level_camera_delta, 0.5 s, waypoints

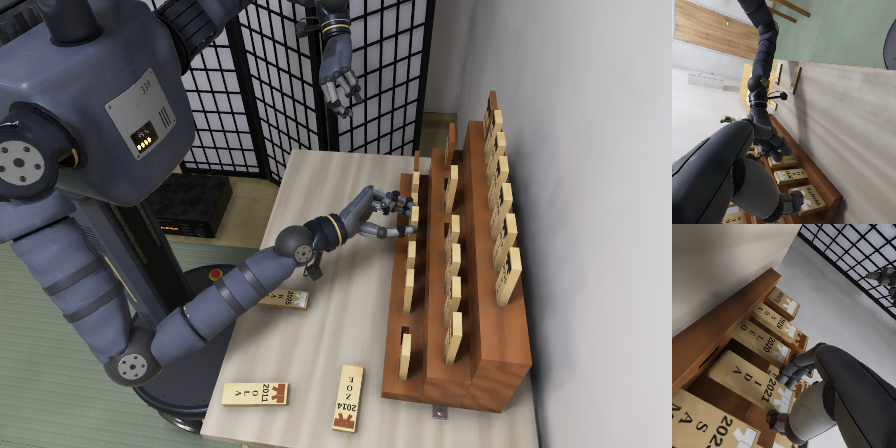R 106 653 570, 99 6 -14, 14 0 99, 30, tips 15 23 124, 23 68 125, 6 68 125, -10 43 56, -22 42 51. L 5 588 848, 48 84 -24, 45 0 89, 44, tips 15 -17 124, 24 -76 125, 7 -76 125, -9 -40 66, -21 -39 59. Base. Camera 1585, -4 76 65, 100 5 0

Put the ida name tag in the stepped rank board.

R501512501500500499485t503531490i498485496m499486495r500500500l501499500 L500500500t500500500i500500500m500500500r500500499l500500500 B500500500
